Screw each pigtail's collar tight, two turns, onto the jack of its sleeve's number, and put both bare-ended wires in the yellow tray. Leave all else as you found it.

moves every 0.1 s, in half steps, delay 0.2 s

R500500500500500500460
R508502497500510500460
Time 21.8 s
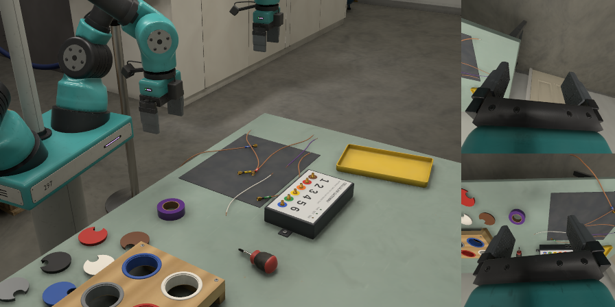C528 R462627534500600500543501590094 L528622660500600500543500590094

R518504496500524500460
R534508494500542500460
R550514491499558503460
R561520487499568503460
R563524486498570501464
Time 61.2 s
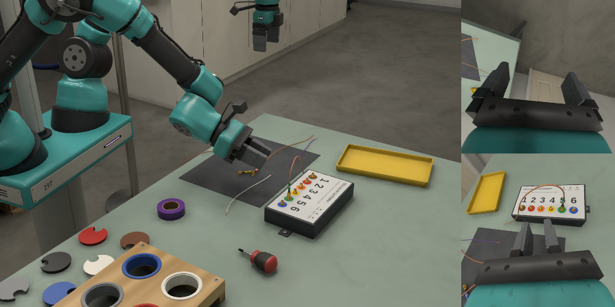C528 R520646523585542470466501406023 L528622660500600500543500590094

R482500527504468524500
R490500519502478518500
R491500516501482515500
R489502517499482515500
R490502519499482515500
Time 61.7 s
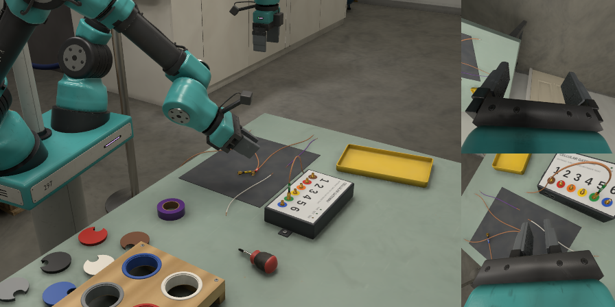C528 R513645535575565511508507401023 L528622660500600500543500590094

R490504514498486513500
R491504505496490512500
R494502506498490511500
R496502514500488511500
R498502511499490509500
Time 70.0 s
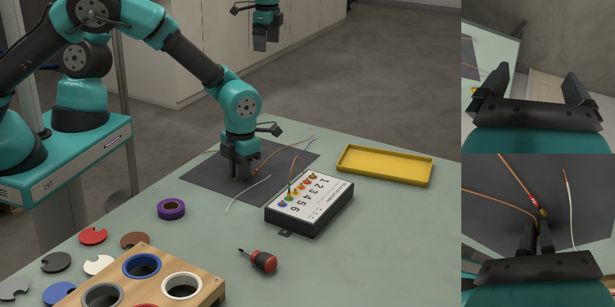C528 R505669543498600498561500421009 L528622660500600500543500590094

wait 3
R501486497499500498500
R504468494500502494500
R512444481507508478500
R522430465516514462500
R526434455523520452500
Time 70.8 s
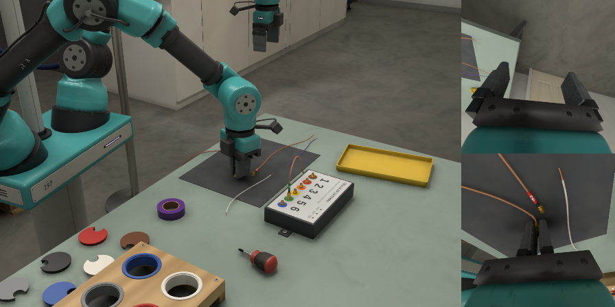C528 R505666542500600498561499421008 L528622660500600500543500590094

R531448449525526445500
R534460446524528443500
R535470448524530441500
R533480450521530440500
R535486449519532438500
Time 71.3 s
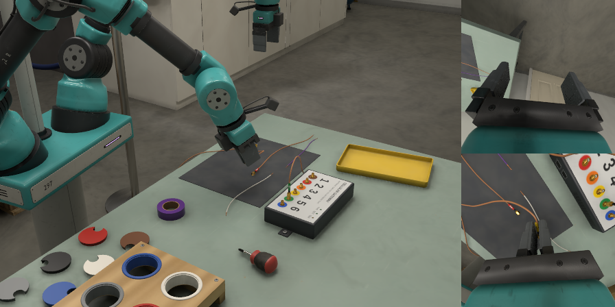C528 R513650531544589513542493409008 L528622660500600500543500590094

R536494451515534440500
R535500456512536443500
R537504460510536444500
R538510463506534445500
R538514470500534447500
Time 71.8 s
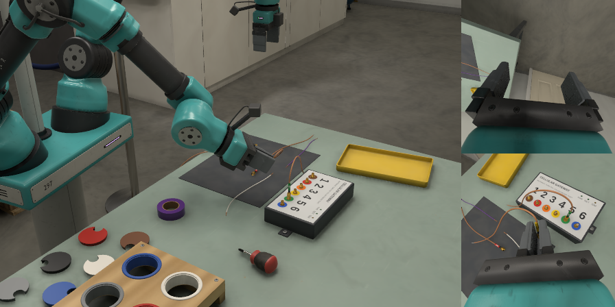C528 R522647518587550505508495400008 L528622660500600500543500590094

R538518476498532452500
R537518485496522465500
R535516490496514478500
R523510494
hold
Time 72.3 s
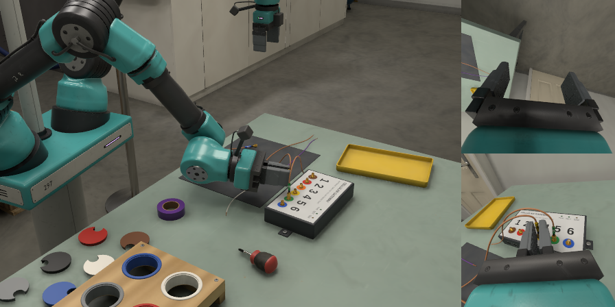C528 R533650510598508479479500402008 L528622660500600500543500590094

hold
R501502502500500500500
hold
hold
hold
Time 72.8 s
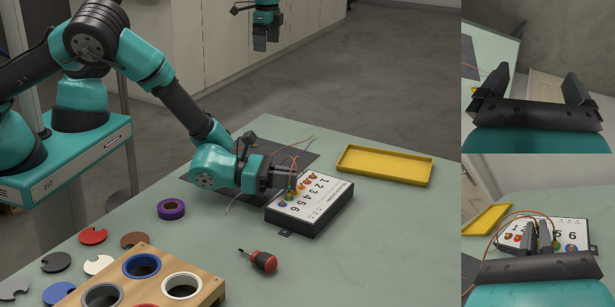C528 R536651509597503476476500403008 L528622660500600500543500590094

hold
hold
R500502500
R502504499
R502506499
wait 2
R500502500
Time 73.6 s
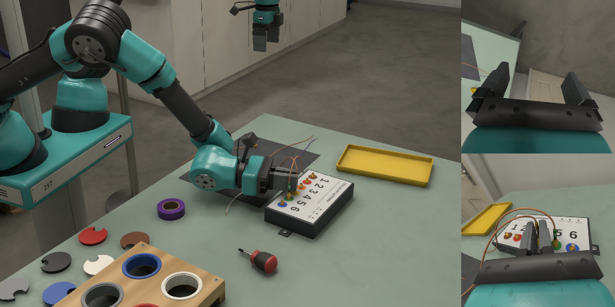C528 R536652509597503476476500403008 L528622660500600500543500590094

hold
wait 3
R497502499
R497504499
R500504500
R502504499
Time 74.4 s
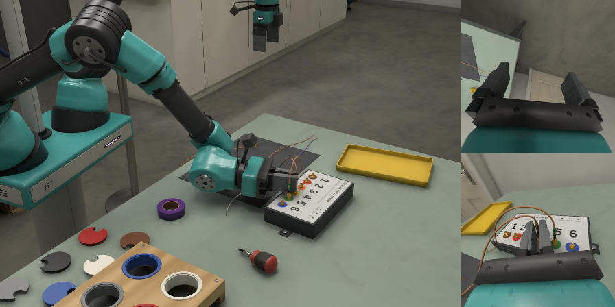C528 R536653509597503476476500403008 L528622660500600500543500590094

hold
R503504501
hold
R499504503
R496502501
R497500499
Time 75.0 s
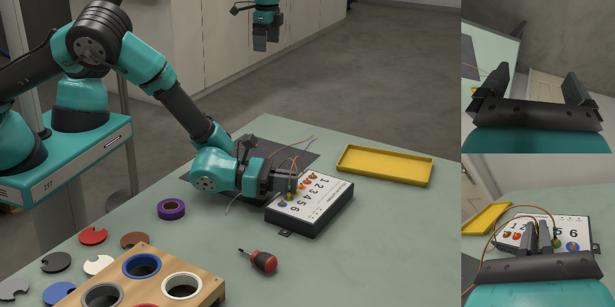C528 R536653509597503476476500403008 L528622660500600500543500590094

R497500497
R497502499
R500502500
R500502500
hold
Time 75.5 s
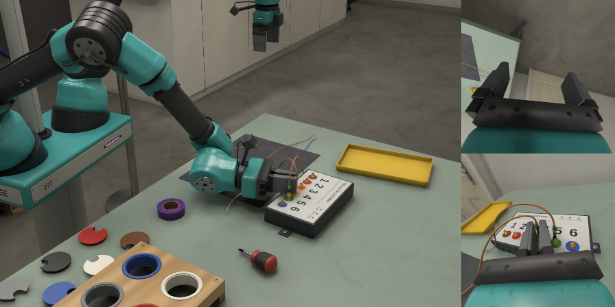C528 R536654509597503476476500403008 L528622660500600500543500590094

hold
R499502498
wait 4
R499502498501524502500
R499502498501546504500
R499502498504556505500
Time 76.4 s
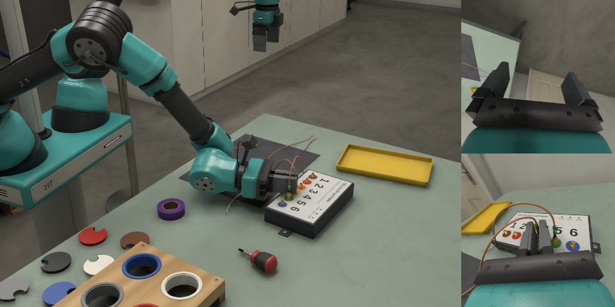C528 R536654509597503476476500403008 L528622660500600500543500590094

R499502498506554506510 L500500500
R497502499504540505505
R501498502503514501500 L500500500
R504498501503482503500
R506496498505456507500 L500500500
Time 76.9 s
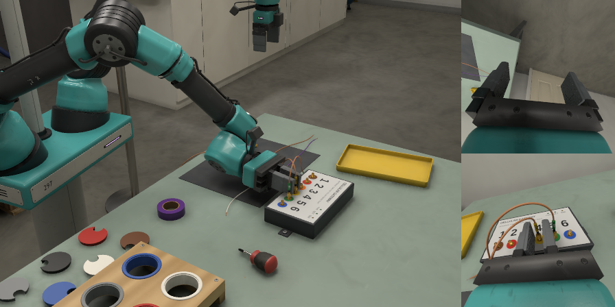C528 R536654509579507439439500421017 L528622660500600500543500590094

R506496498504446505500
R503498503503446501500
R501500504500448500500
R499500503500452500487
R499500503500466500500
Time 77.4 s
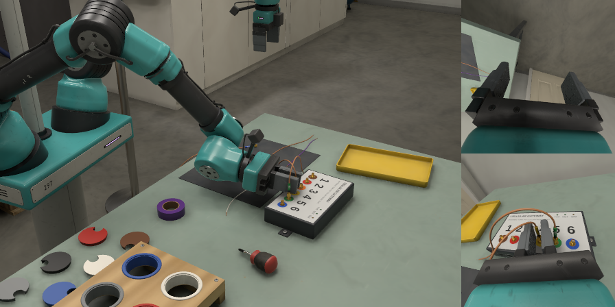C528 R537653509594512467467500406013 L528622660500600500543500590094

hold
R499500498500516500500
R499500496500542500500
R499500496500554500500
R499500496500560500500 L500500500
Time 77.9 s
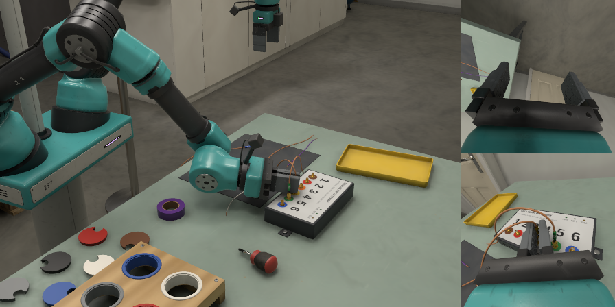C528 R537653509599512488488500401007 L528622660500600500543500590094

R497500497502562499500
R497500497502568499500
R497500497502576499500
R495502498502576499510
R494502500502552499506
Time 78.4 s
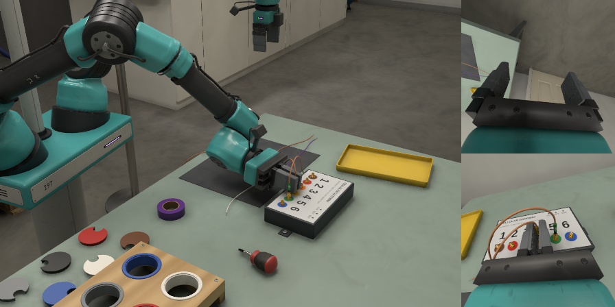C528 R537653508574512434434500425007 L528622660500600500543500590094

R499502503500518500500
R504498499499472498500 L500500500
R506498500499436498500
R503496501500424500500
R502500506500426500500
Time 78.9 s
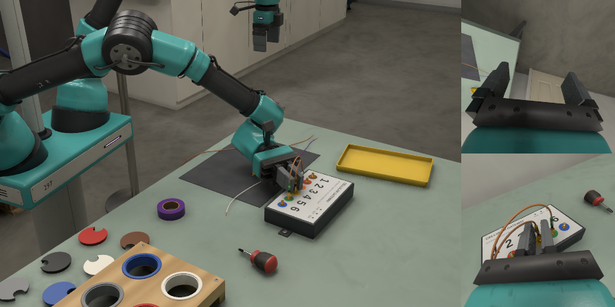C528 R536654508552512415415500448013 L529623660500600500543500590094

R501500504500432500500
R501502504500436500500
R501500504500440500500
R501500504500446500487
R499500504500462500500
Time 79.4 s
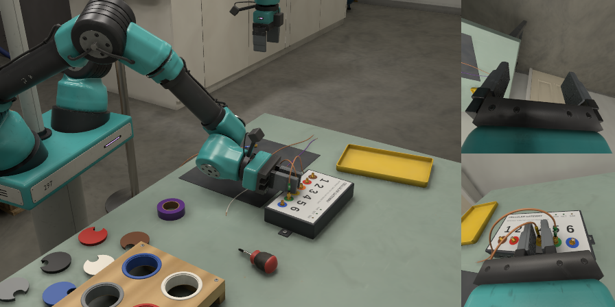C528 R537653509593512464464500407013 L529622660500600500543500590094

hold
R497502499500514500500
R499502496500542500500
R497502497500556500500
R497502497502560499500 L500500500
